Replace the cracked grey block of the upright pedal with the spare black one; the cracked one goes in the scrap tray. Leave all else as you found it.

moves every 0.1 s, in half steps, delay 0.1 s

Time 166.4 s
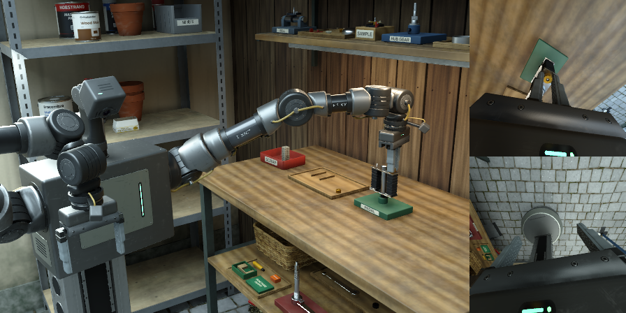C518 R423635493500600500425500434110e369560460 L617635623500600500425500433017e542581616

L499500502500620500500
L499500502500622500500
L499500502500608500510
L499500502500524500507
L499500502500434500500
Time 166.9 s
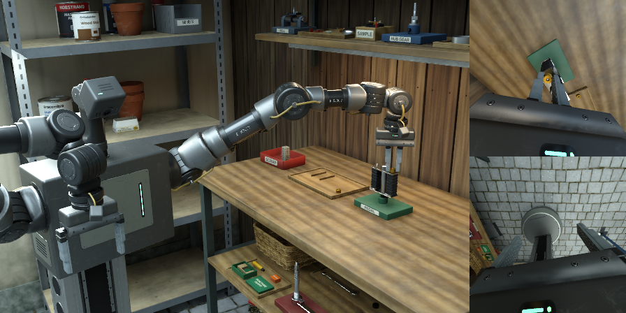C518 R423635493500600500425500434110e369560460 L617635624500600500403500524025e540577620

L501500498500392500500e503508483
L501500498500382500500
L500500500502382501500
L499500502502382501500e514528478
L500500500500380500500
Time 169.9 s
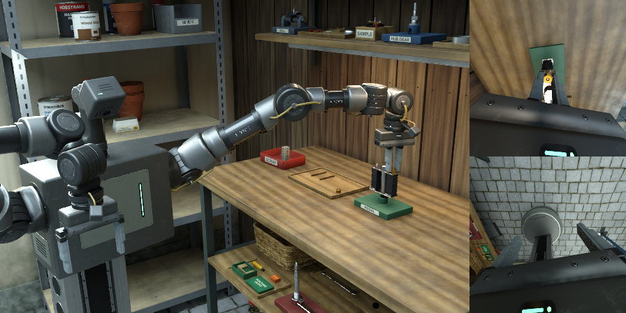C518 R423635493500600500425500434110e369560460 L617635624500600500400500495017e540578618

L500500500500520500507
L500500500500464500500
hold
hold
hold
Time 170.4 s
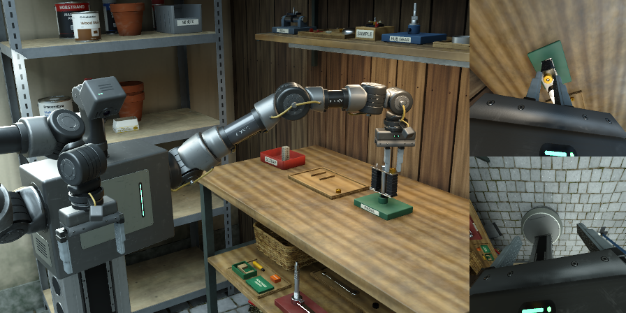C518 R423635493500600500425500434110e369560460 L617635623500600500400500508024e539577619

hold
L500500500500474500500
L500500500500448500500
L498500499500438500500
L498498499500442500500
L500498500500464500500
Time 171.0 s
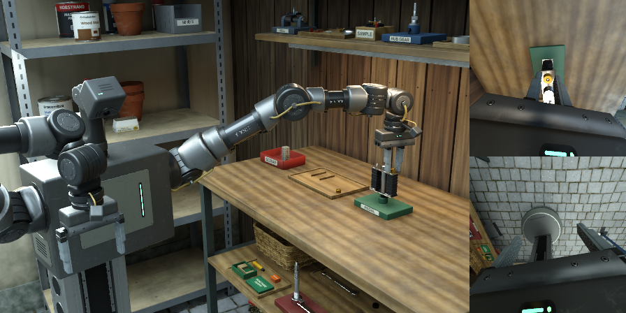C518 R423635493500600500425500434110e369560460 L617636623500600500404500472024e540578618

hold
hold
L498500499500500500476
hold
hold
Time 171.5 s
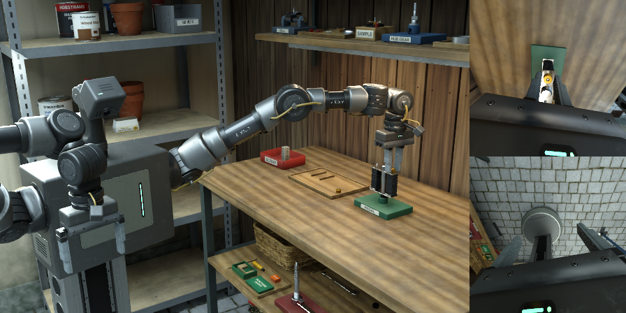C518 R423635493500600500425500434110e369560460 L617636623500600500408500462021e540578618

hold
L500500500500504500500
L500500500500516500500
L500500500500528500500
L500498500500534500500
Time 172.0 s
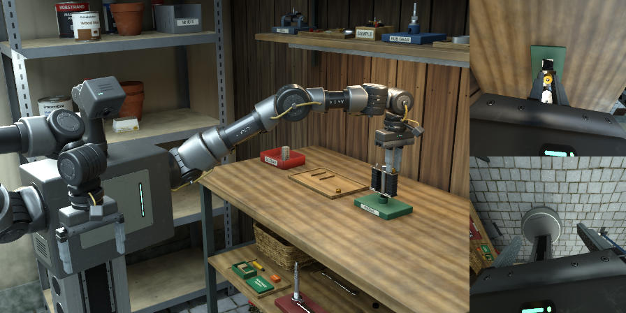C518 R423635493500600500425500434110e369560460 L617635623500600500405500469017e540578618

L500498500500534500500
L500500500500534500500
L500500500500534500500
L500500500500534500500
L499500502500536500500
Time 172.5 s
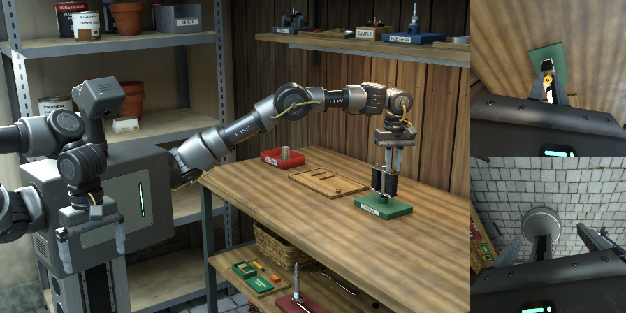C518 R423635493500600500425500434110e369560460 L617635623500600500400500499017e540578619

L499500502500536500500
L500500500500532500500
L500500500500518500500
hold
L500500500500498500500
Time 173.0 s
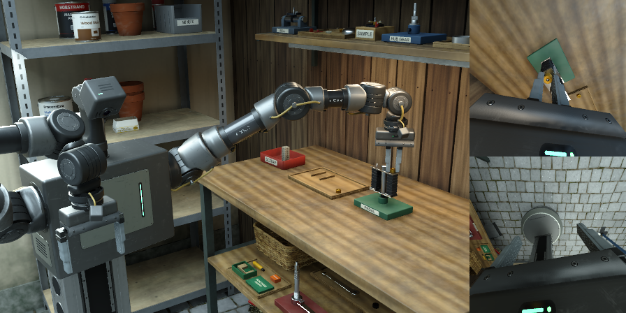C518 R423635493500600500425500434110e369560460 L617635623500600500403500524017e539577620

L500500500500494500510
L500500500500486500500
L500498500500480500507
L500498500500482500500
L500498500500488500500
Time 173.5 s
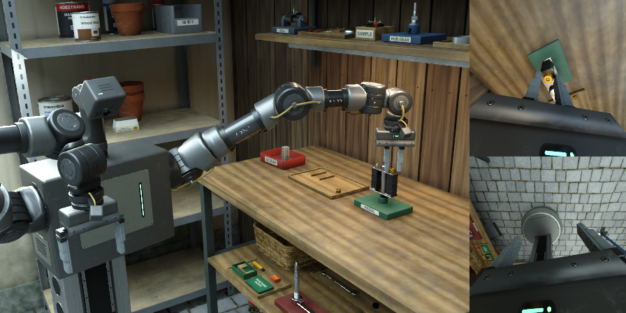C518 R423635493500600500425500434110e369560460 L617635623500600500401500514024e539577620

L500496500500490500500
L498492499500490500500
L498486499500484500500
L500478500500476500500
L497478505500476500500
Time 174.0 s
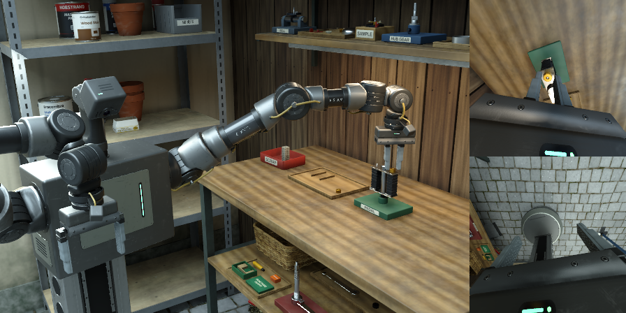C518 R423635493500600500425500434110e369560460 L617633623500600500400500501024e539577619

L490484510500478500504
L475490529500480500500
L458496547500482500508
L442500566500480500500
L435504576500478500500
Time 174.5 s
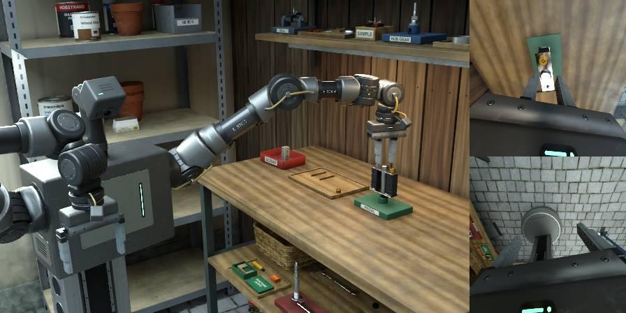C518 R423635493500600500425500434110e369560460 L611630631500600500402500481032e535570622

L435518576500478500500
L440536572500480500500
L447558562502482501500e475486550
L453572556502482501503e485500551
L457578552502484501500e489506549
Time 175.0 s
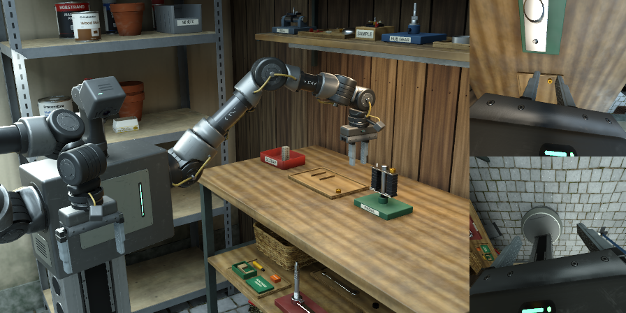C518 R423635493500600500425500434110e369560460 L595640650500600500407500463032e524559634

L458578550500486500500e492510548
L459572546500486500500
L464562540500488500500
L476544526500492500500
L487528516
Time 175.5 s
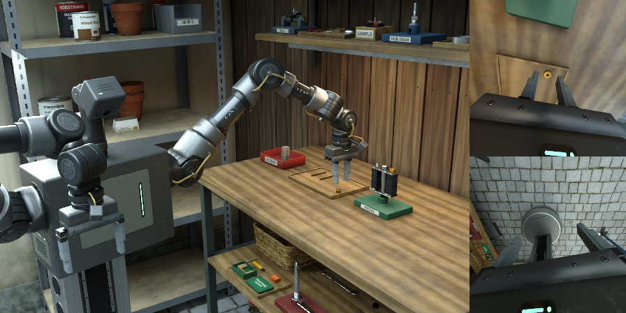C518 R423635493500600500425500434110e369560460 L585659662500600500413500451035e521562647

L493512508502498501500
hold
hold
hold
L500510500
L500522500
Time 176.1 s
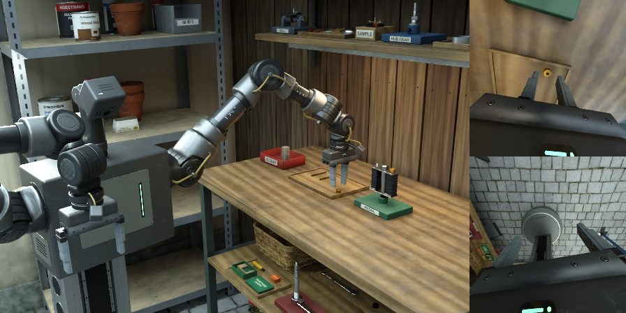C518 R423635493500600500425500434110e369560460 L583661664500600500413500450035e522563649

L500528500
L503524499
L501514498
hold
hold
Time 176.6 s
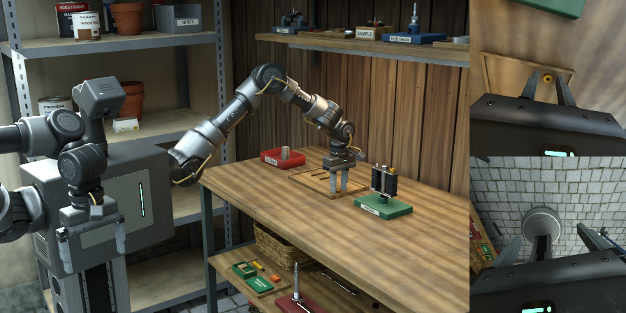C518 R423635493500600500425500434110e369560460 L584667664500600500413500450035e524566650

L500500500500500500466
hold
hold
hold
hold
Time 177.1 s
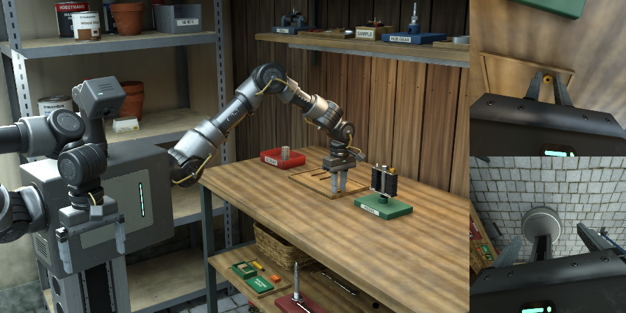C518 R423635493500600500425500434110e369560460 L584667664500600500413500450018e524566650

hold
hold
hold
L500486500
L501470498
L510450490
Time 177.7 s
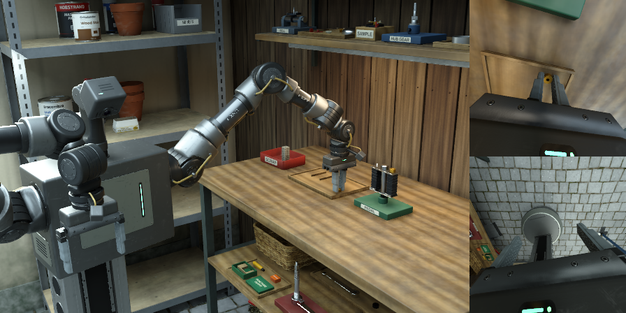C518 R423635493500600500425500434110e369560460 L584666664500600500413500450017e523566650

L522436478
L535426462
L545420452
L550418448
L551420450
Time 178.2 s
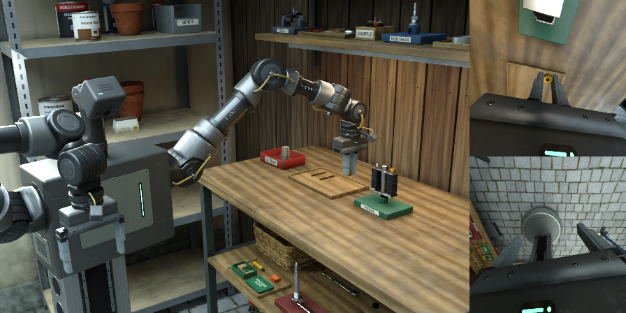C518 R423635493500600500425500434110e369560460 L592647655500600500413500450017e523561641

L551422450
L551430450
L549456449
L547480453
L533500470
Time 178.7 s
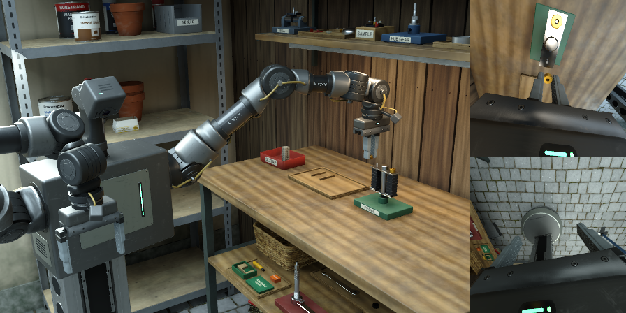C518 R423635493500600500425500434110e369560460 L605630641500600501413500450017e530564628

L518506485
L505504496
hold
hold
L500500500
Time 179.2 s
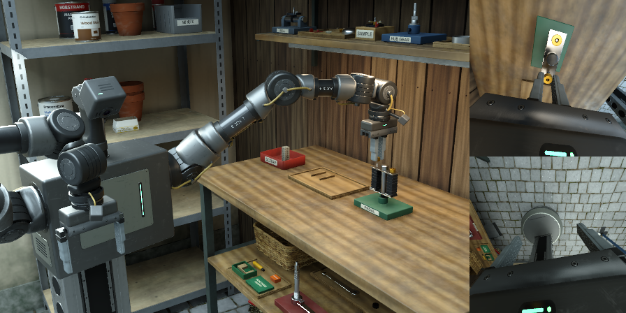C518 R423635493500600500425500434110e369560460 L609631638500600500413500450017e533568625

L500502500
L500504500
L498506499
L498508499
L500508500
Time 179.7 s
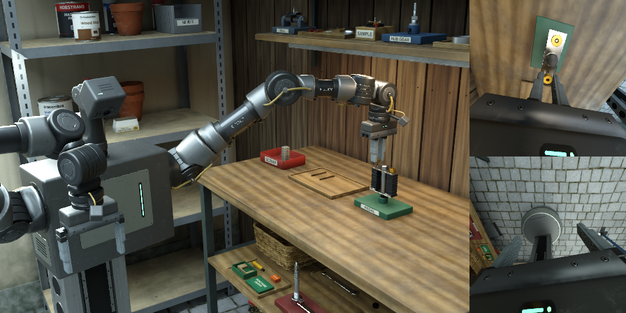C518 R423635493500600500425500434110e369560460 L609632638500600500413500450017e533568625

L500508500
L500508500
L500508500
L500508500
hold
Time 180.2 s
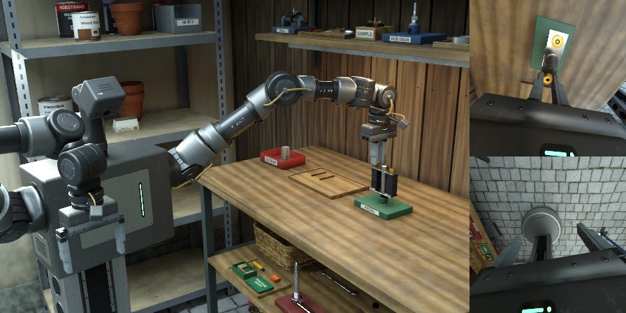C518 R423635493500600500425500434110e369560460 L609634638500600500413500450017e534569626

hold
L500500500500548500500
L500500500500598500500
L500500500500616500500
L500500500500602500510
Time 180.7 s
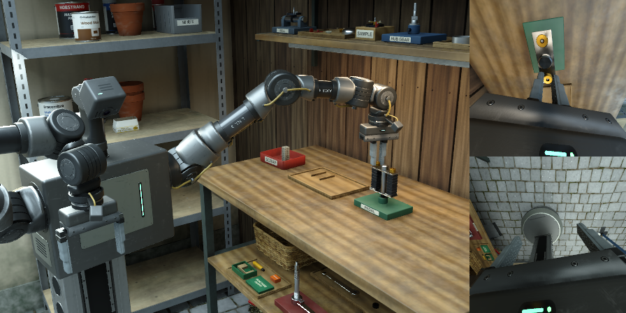C518 R423635493500600500425500434110e369560460 L609635638500600500400500494017e533568626

L500500500500520500508
L500500500500432500500
L500500500500390500500
L499500502500380500500
L499500502500380500500
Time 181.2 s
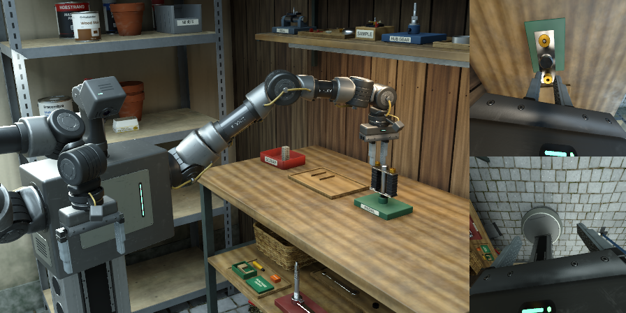C518 R423635493500600500425500434110e369560460 L609635638500600500405500468025e533568626

L500500500500382500500
L501498498500382500500e514518492
L498500499500398500476
L498500499500480500500
L499500502502568501500
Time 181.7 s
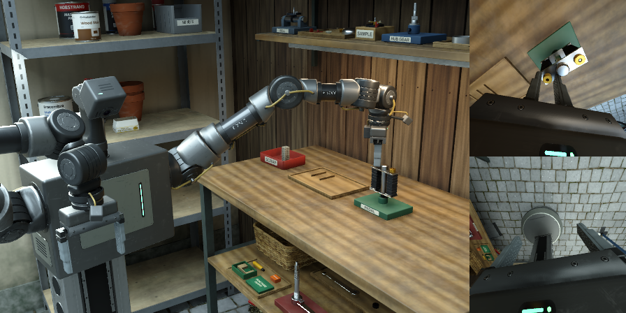C518 R423635493500600500425500434110e369560460 L609635638500600499474499404024e536572625

L498498499500612500500
L499498502500622500500
L499498502500624500500
L499498502501620498500
L500498500500620500500
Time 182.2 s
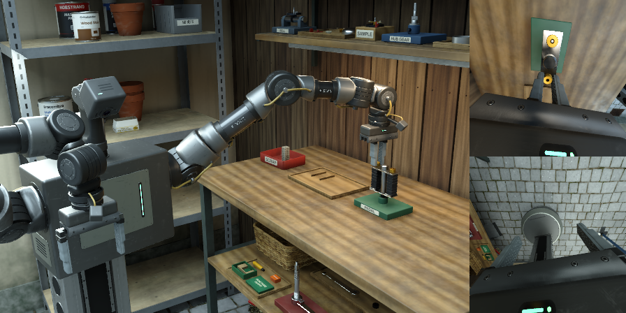C518 R423635493500600500425500434110e369560460 L609635638500600500404500471017e533569626

L500498500500606500510
L500498500500522500507
L500498500500432500500
L500500500500390500500
L499500502500382500500
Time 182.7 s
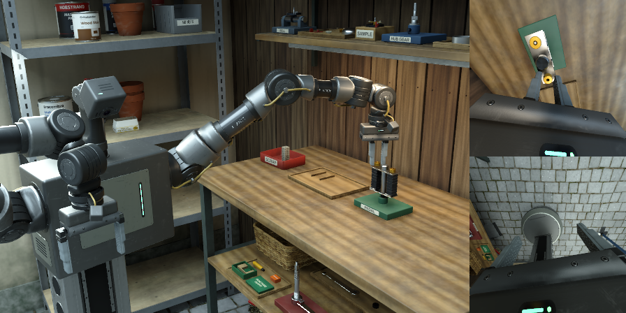C518 R423635493500600500425500434110e369560460 L609635638500600500401500489024e533568627

L499500502500382500500e508512493
L500500500502382501500
L499500497502382501500
L500500500502398501476
L499498502500480500500
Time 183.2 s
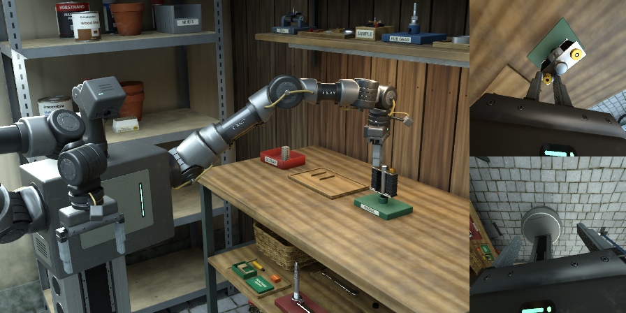C518 R423635493500600500425500434110e369560460 L609635638500600500464500407024e535571625

L499500502500568500500
L497500501500612500500
L497500501500620500500
L499500502500622500500
L499500502500622500500
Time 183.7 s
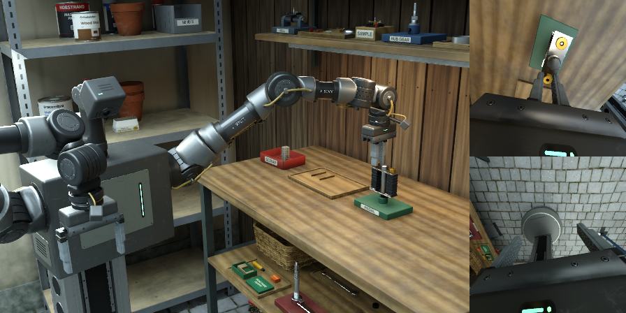C518 R423635493500600500425500434110e369560460 L609635638500600500413500451017e534569626

L499500502500620500500
L499500502500604500510
L500500500500522500507
L500500500500432500500
L500500500500390500500
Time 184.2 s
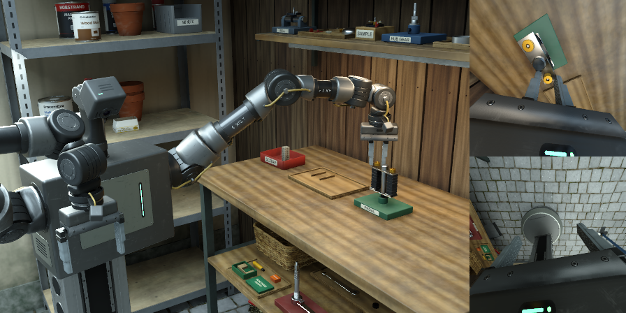C518 R423635493500600500425500434110e369560460 L609635638500600500401500511026e533568627

L500498500500382500500
L500498500500380500500
L500500500500380500500e511514492
L500500500502382501500
L498500499502400501476
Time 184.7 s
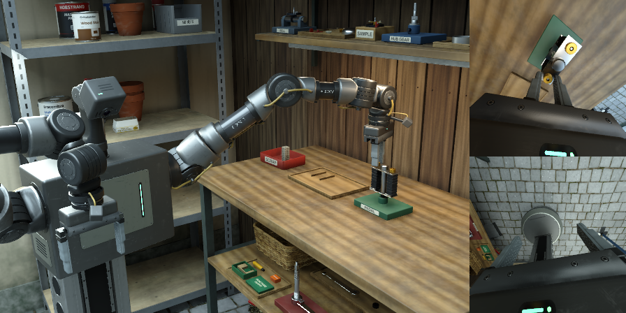C518 R423635493500600500425500434110e369560460 L609635638500600499446499416024e534570626

L499500502500480500500
L499500502500568500500
L499500502501612498500
L497498501501622498500
L499498502502622501500
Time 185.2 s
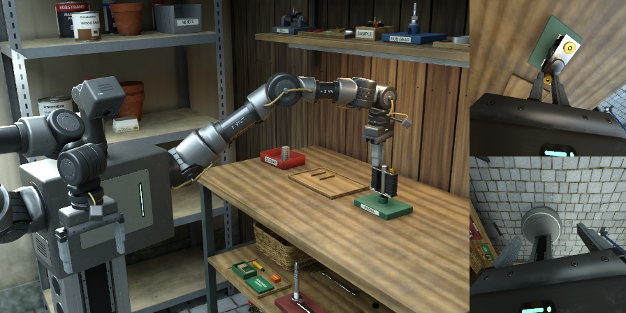C518 R423635493500600500425500434110e369560460 L609635638501600500426500433017e534570626

L499498502502622501500
L499498502500622500500
L499498502500606500510
L499498502500524500507
L500500500500434500500
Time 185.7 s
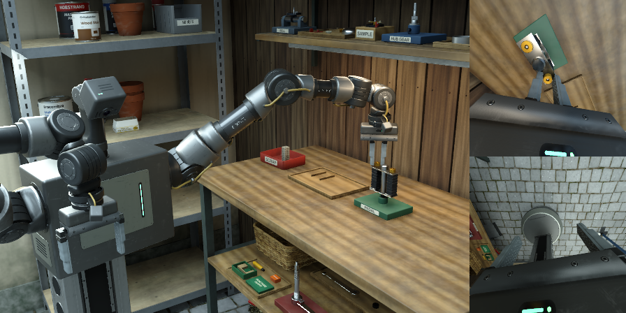C518 R423635493500600500425500434110e369560460 L609635638500600500403500524027e533568627

L500500500500390500500
L500500500500380500500
L500500500500382500500
L498500499500382500500e514516492
L498498499502382501500
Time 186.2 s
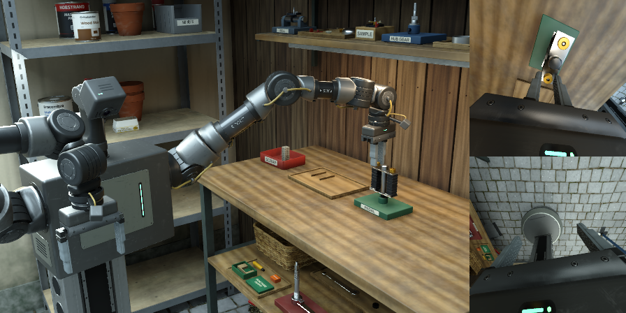C518 R423635493500600500425500434110e369560460 L609635638500600500428500430024e533569627

L498500499502396501476
L500500500500480500500
L500500500500570500500
L497498501500612500500
L499498502500620500500
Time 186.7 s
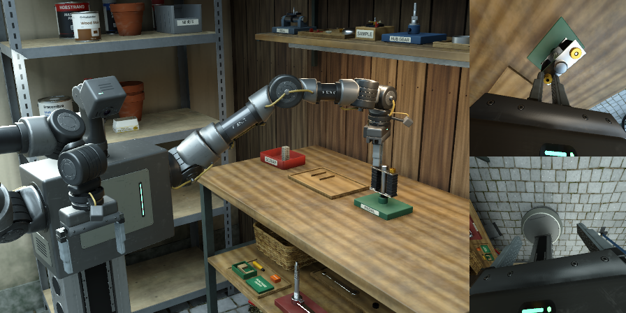C518 R423635493500600500425500434110e369560460 L609635638500600500442500418017e535571625

L499498502500622500500
L499498502500620500500
L500498500500620500500
L500498500500612500500
L500498500500572500500
